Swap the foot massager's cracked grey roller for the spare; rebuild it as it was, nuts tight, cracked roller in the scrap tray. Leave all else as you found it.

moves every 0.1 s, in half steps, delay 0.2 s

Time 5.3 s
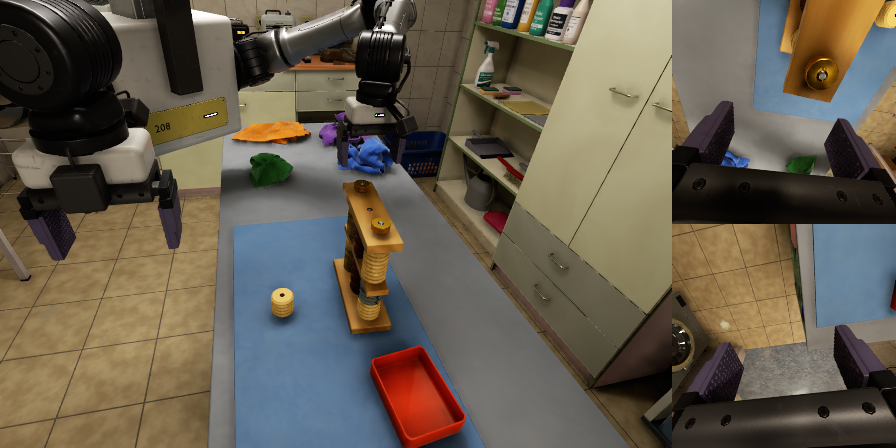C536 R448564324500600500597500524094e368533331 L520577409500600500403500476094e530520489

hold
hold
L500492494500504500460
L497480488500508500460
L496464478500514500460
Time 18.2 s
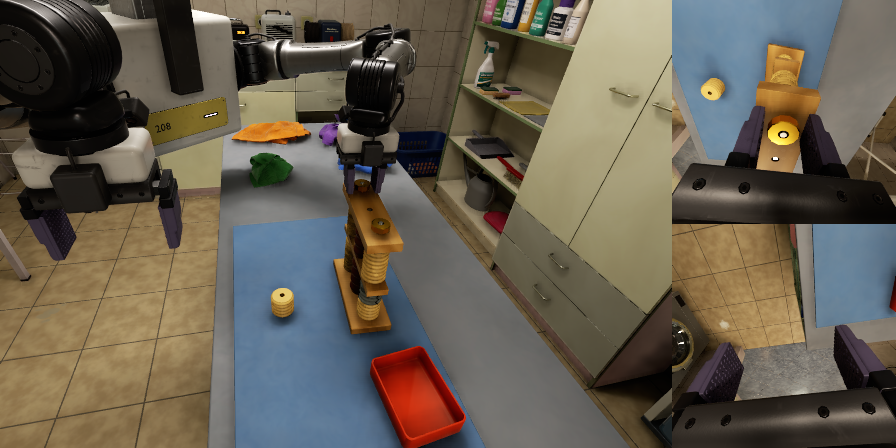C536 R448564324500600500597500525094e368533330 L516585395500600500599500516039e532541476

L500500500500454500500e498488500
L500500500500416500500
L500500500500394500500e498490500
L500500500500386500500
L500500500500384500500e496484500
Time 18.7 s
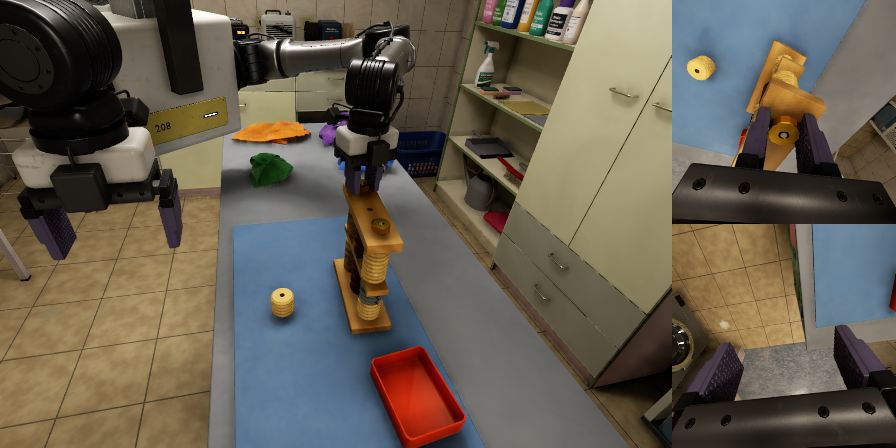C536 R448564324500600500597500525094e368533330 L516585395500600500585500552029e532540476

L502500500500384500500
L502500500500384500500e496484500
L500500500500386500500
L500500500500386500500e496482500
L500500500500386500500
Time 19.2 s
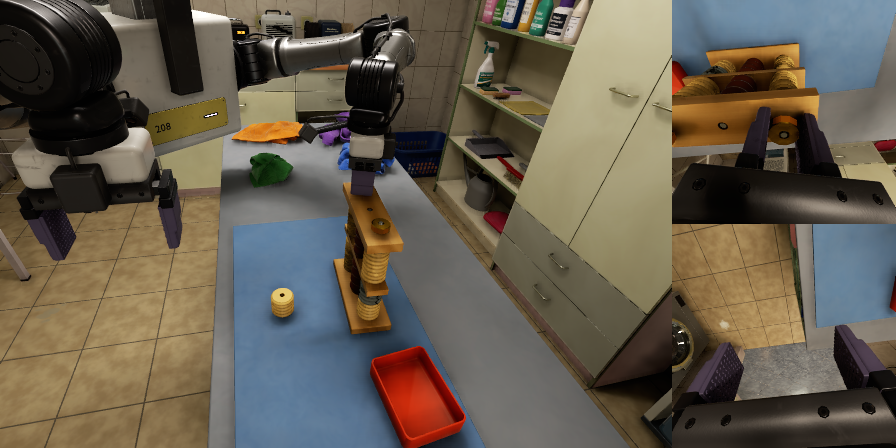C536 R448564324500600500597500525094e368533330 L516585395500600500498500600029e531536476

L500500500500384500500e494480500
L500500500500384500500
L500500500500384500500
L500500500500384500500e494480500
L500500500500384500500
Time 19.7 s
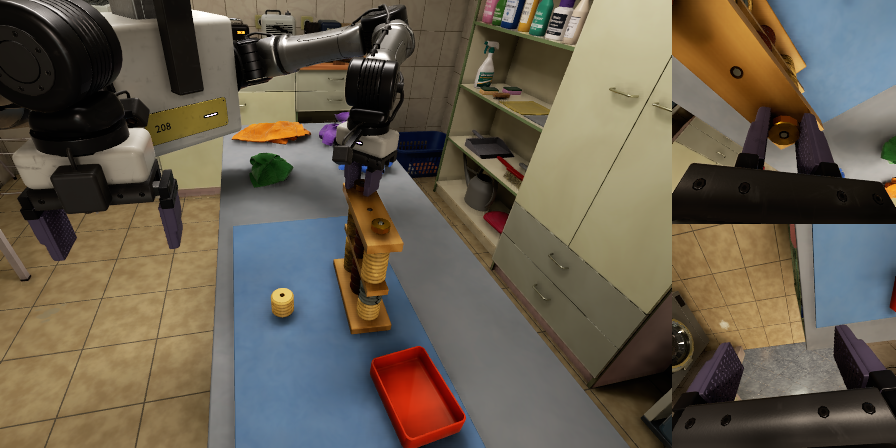C536 R448564324500600500597500525094e368533330 L516585395500600500419500559029e529532476

L500500500500384500500e492478501
L500500500500386500500
L500500500500386500500e490476499
L500500500500384500500
L500500500500384500500e488474499
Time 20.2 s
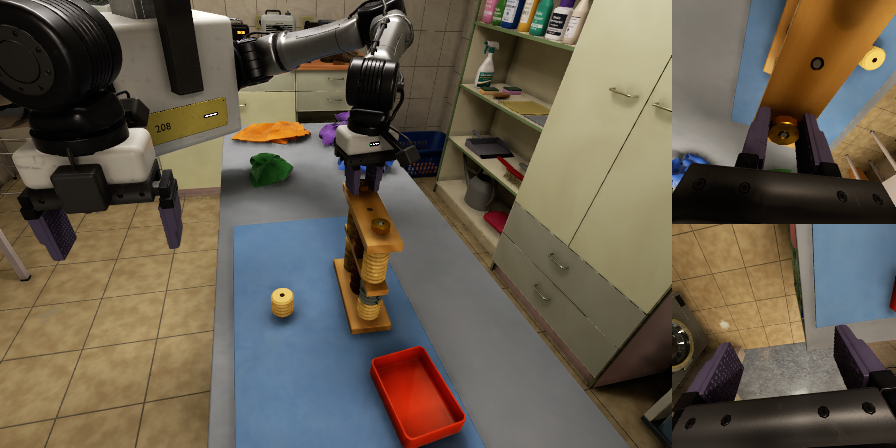C536 R448564324500600500597500525094e368533330 L516585395500600500412500452029e528527475

L500500500500386500500
L500500500500386500500e486474497
L500500500500384500500
L500500500500384500500e484472495
L500500500500386500500
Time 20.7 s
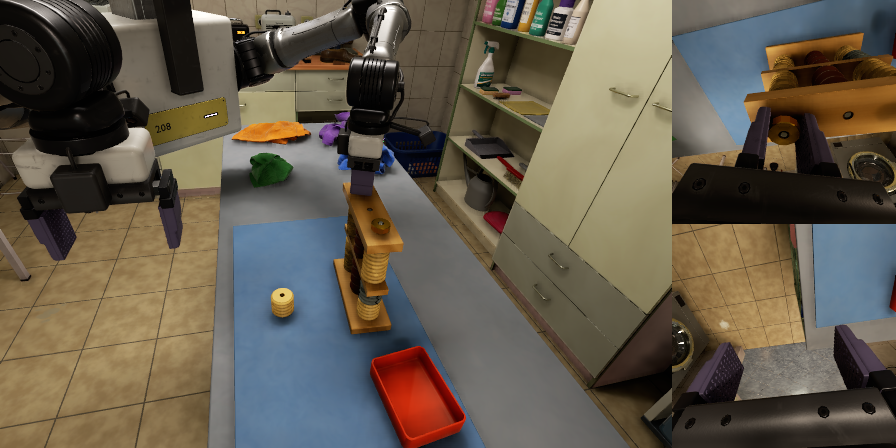C536 R448564324500600500597500525094e368533330 L516585395500600500497500400029e525521475

L500500500500384500500e481470493
L500500500500384500500
L500500498500392500510e477470492
L500500500500428500500
L500500500500470500500
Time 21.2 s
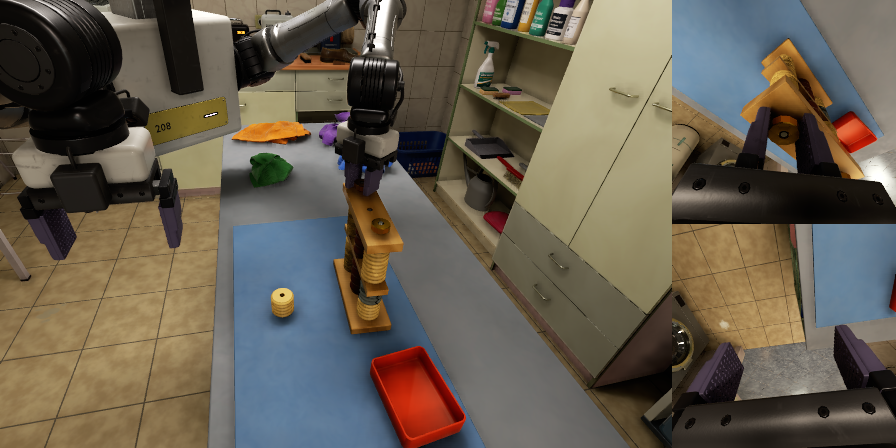C536 R448564324500600500597500525094e368533330 L516585395500600500584500446029e520513473

L500500500500492500500
hold
hold
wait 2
L500498500500544500500
L500500500500588500500
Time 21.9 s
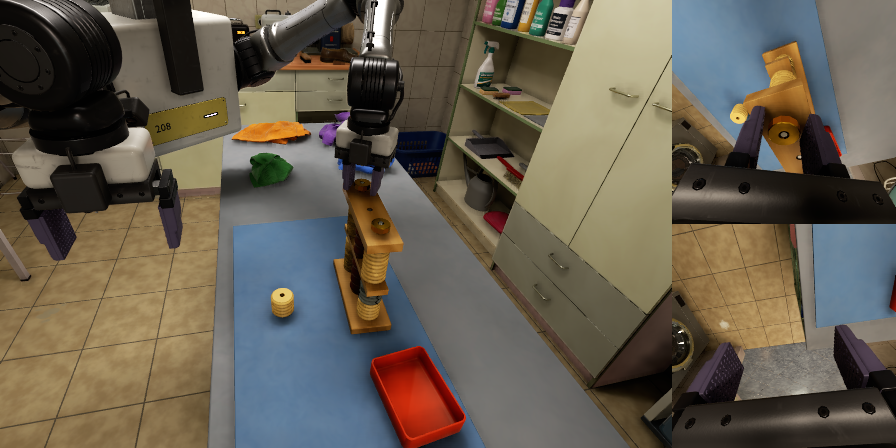C536 R448564324500600500597500525094e368533330 L516585395500600500594500467039e518511472

L500500500500608500500e521528509
L500500500500608500500
L500500500500608500500e516524505
L500502500500608500500
L500500500500608500500e514524505
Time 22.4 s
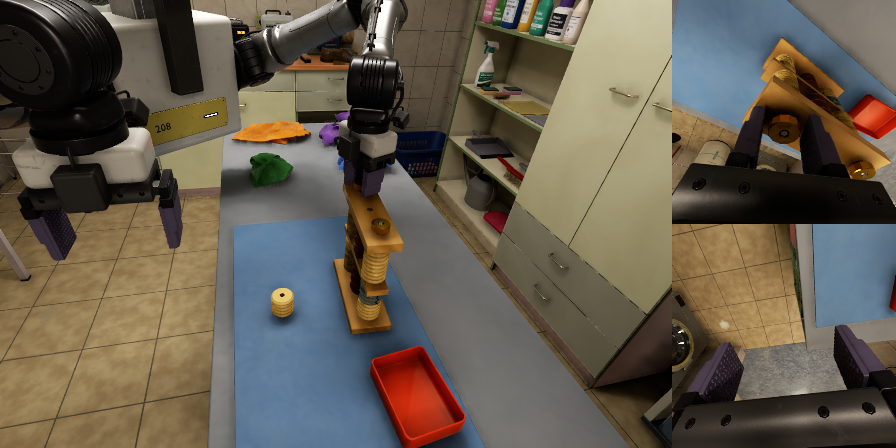C536 R448564324500600500597500525094e368533330 L516584395500600500552500414039e522516474

L500502500500608500500
L500500500500608500500e510522503
L500500500500608500500
L502498500500608500500e510522503
L500500500500608500500
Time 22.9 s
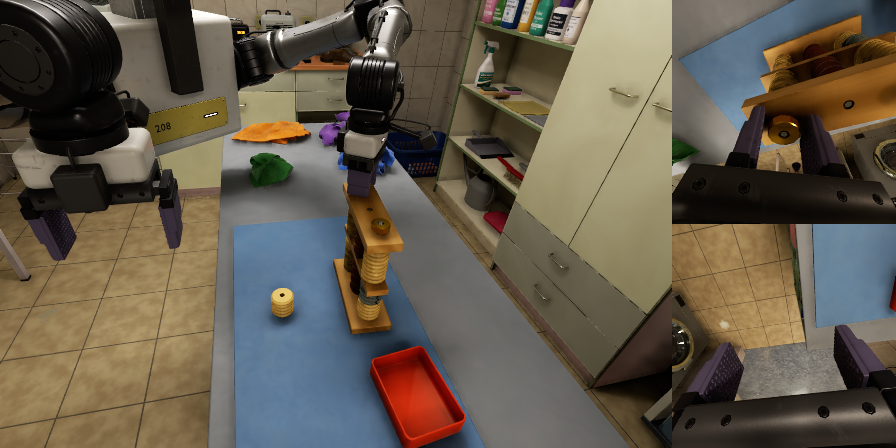C536 R448564324500600500597500525094e368533330 L516585395500600500458500409039e526523475

L500502500500608500500e508518501
L500502500500608500500
L500500500500608500500e506516502
L500500500500606500500
L500500500500608500500e506518502
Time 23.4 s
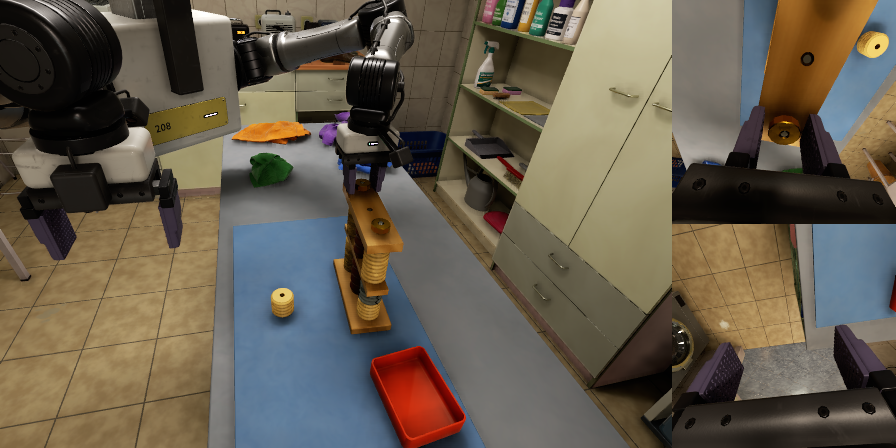C536 R448564324500600500597500525094e368533330 L516584395500600500401500483039e528528476

L500500500500608500500
L500500500500608500500e504514500
L500500500500608500500
L500500500498608500500e504512500
L500502500498608500500
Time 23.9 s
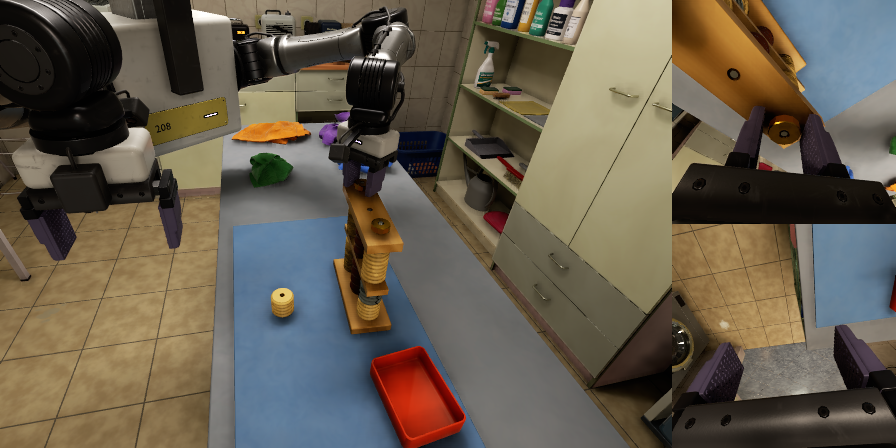C536 R448564324500600500597500525094e368533330 L516584395500600500430500571039e530533476

L500500500500608500500
L500500500500610500500e502510498
L500500498500608500500
L500498500498608498500
L500500500500608500500e504516502
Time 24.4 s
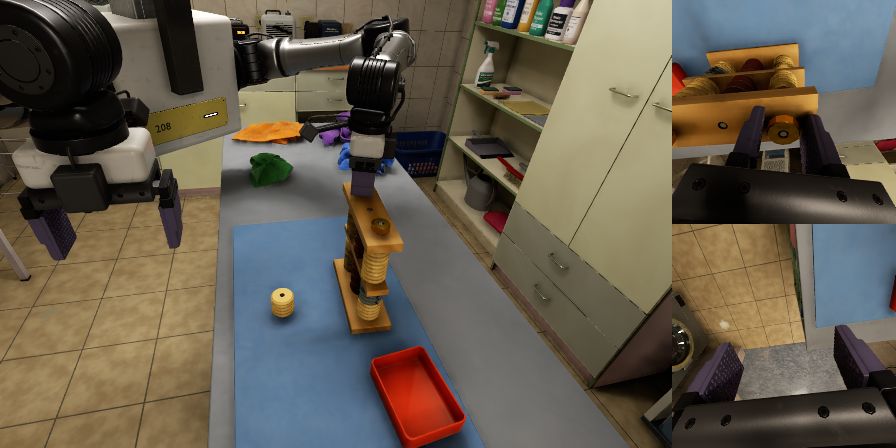C536 R448564324500600500597500525094e368533330 L516585395500600500520500598039e531537476

L500500500500600500461
L500502500500564500500
hold
L500500500
L500500500500488500500
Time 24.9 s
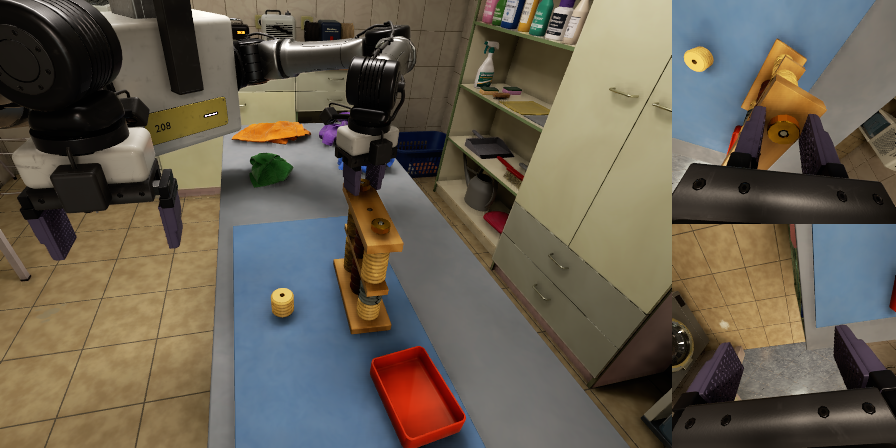C536 R448564324500600500597500525094e368533330 L516584395500600500587500550033e532540476

L500500500500452500500e498490502
L500500500500414500500
L500500500500392500500e496484500
L500500500500386500500
L500500500500384500500e496484500
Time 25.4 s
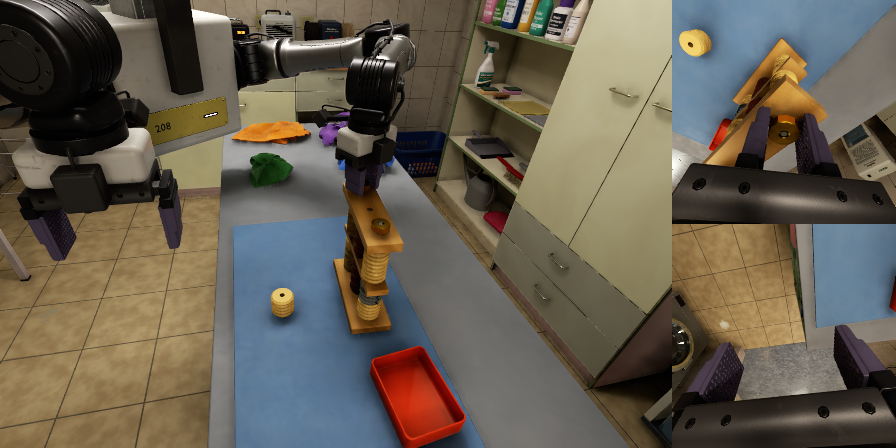C536 R448564324500600500597500525094e368533330 L516584395500600500568500573029e531539476

L500500500500384500500
L500500500500384500500e496482500
L500500500500384500500
L500500500500382502500e496484500
L500500500500382502500
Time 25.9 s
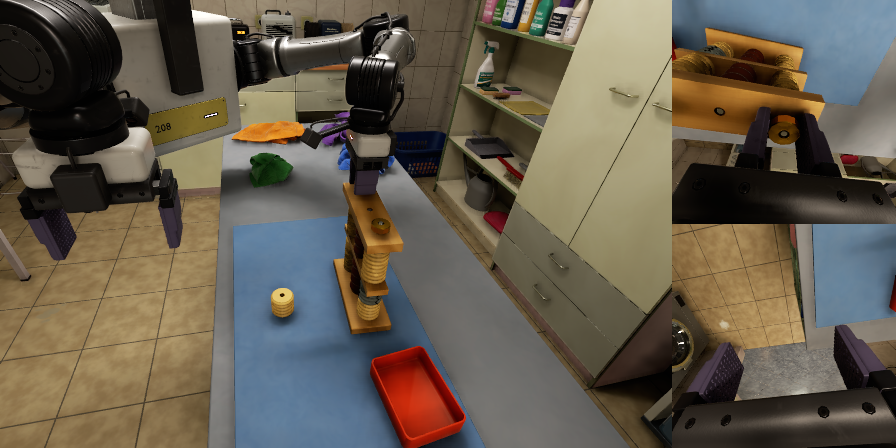C536 R448564324500600500597500525094e368533330 L516584395500600500472500596029e530535476

L500500500500384500500e494482498
L500500500500384502500
L500500500500384502500e492478499
L500500498500382502500
L500500498500382502500
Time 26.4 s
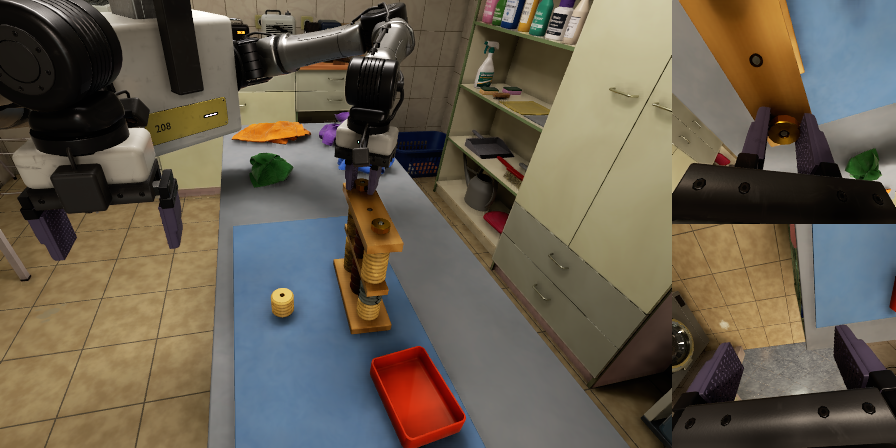C536 R448564324500600500597500525094e368533330 L516584395500600500403500524029e529530476

L500500498500384500500e492480499
L500500500500384500500
L500500500500384502500e488472499
L500500500500384500500
L500500500500382500500
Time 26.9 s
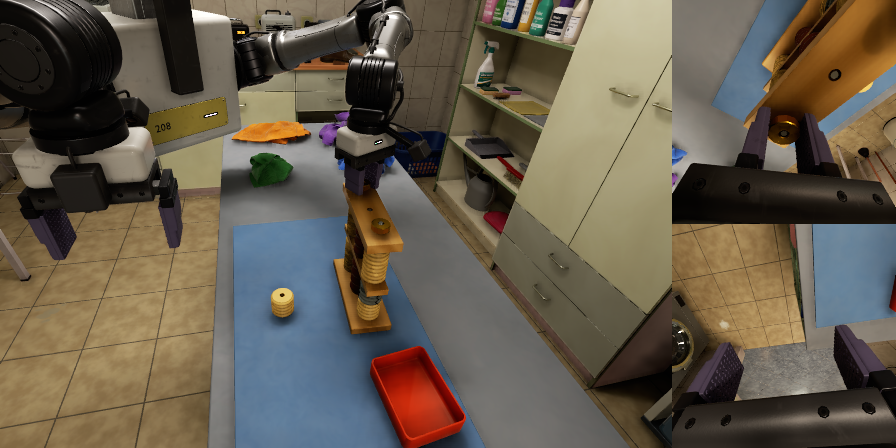C536 R448564324500600500597500525094e368533330 L516584395500600500431501428029e527525475

L500500500498382500500e488476497
L500500500498384500500
L500500500500384500500e482470495
L500500500500384500500
L500500500500384500500e479470493
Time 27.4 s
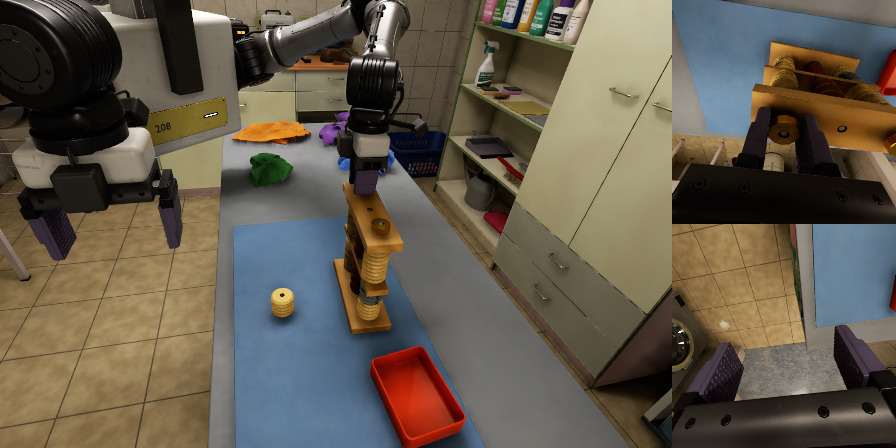C536 R448564324500600500597500525094e368533330 L516584395500600500527500404029e523518474

L500500500500390500510
L500500500498428500500
L500500500500470500500
L500500500500492500500
hold
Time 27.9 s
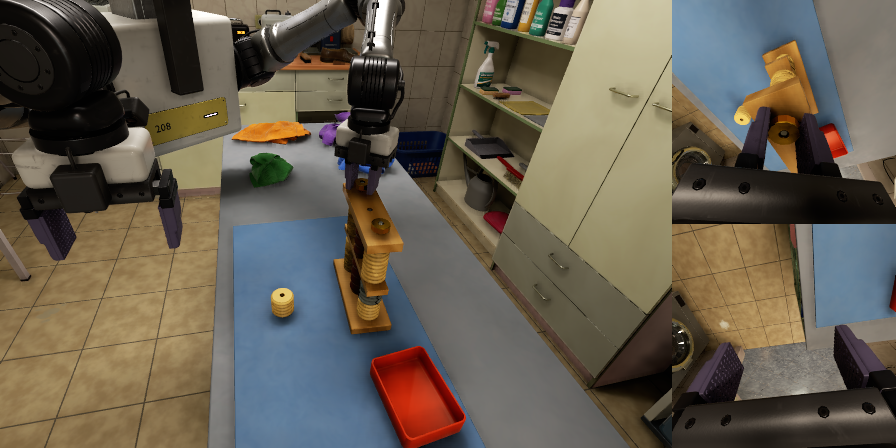C536 R448564324500600500597500525094e368533330 L516584395500600500592500461029e519512473

hold
hold
hold
L500500500500544500500e506508504
L500500500500586500500
L500500500500608500500
